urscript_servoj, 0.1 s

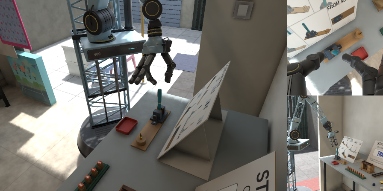R joints -38 12 -17 138 131 -12 -28, 565 141 206, 44 -6 -90, 9 -99 11, 42, tips 0 -38 176, 30 119 162, 0 27 178, -30 119 162. Torso joints 509. Camera 1247 -182 638, -77 28 -57, 36 93 -2
servoj([-0.6670, 0.2107, -0.3013, 2.4027, 2.2856, -0.2076, -0.4902])
rq_move(185)
set_thumb([0.000, -0.038, 0.176])
set_index([0.030, 0.119, 0.162])
set_middle([0.000, 0.027, 0.178])
set_ring([-0.030, 0.119, 0.162])
set_torso([0.509])

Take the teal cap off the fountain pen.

servoj([-0.5123, 0.2019, -0.1793, 2.4035, 2.4654, -0.1883, -0.7296])
rq_move(208)
set_thumb([0.000, -0.032, 0.174])
set_index([0.030, 0.123, 0.158])
set_middle([0.000, 0.016, 0.175])
set_ring([-0.030, 0.123, 0.158])
